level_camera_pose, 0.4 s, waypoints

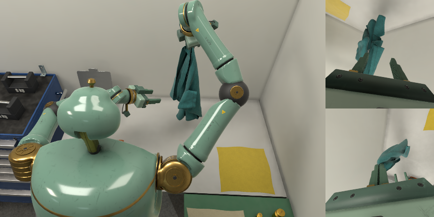R 99 570 874, 5 87 49, 29 46 -84, 2. L -48 826 839, 75 46 47, -53 0 85, 61. Base. Camera 1131, -1 74 68, 100 1 0
R525643468505587549529546416002 L488706460575546547447500585061 B500500500

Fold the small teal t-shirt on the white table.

R525643468505587549528546416000
